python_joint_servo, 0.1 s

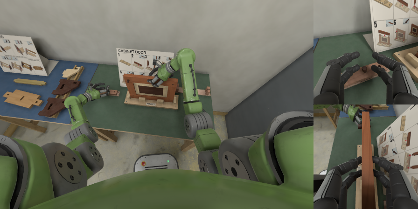R joints -3 1 53 61 82 -123 70, 569 -12 242, 14 64 -76, 98 -21 1, 16, tips 19 -13 145, 18 19 146, -18 19 146, -18 -13 145. L joints 34 17 22 36 88 -73 17, 663 337 78, 76 -48 -45, -53 -85 0, 29, tips 19 22 146, 18 -22 147, -18 -22 147, -18 22 146. Torso joints 787. Base. Head -5 62. Camera 97 -4 815, 47 -4 -88, -8 -100 0
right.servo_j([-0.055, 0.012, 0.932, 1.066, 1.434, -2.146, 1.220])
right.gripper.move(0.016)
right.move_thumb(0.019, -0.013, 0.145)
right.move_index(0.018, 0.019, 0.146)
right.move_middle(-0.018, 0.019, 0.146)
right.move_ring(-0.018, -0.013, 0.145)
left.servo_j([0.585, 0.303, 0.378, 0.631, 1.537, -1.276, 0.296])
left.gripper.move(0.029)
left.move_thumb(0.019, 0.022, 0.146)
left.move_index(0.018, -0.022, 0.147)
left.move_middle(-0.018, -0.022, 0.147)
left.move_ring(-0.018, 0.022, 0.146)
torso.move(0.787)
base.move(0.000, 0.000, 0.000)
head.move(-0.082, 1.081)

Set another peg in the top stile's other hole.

right.servo_j([-0.057, 0.015, 0.928, 1.060, 1.432, -2.148, 1.220])
right.gripper.move(0.000)
right.move_thumb(0.019, 0.009, 0.133)
right.move_index(0.018, -0.016, 0.129)
right.move_middle(-0.018, -0.015, 0.129)
right.move_ring(-0.018, 0.018, 0.127)
left.servo_j([0.577, 0.328, 0.350, 0.608, 1.533, -1.247, 0.271])
left.move_thumb(0.019, 0.023, 0.147)
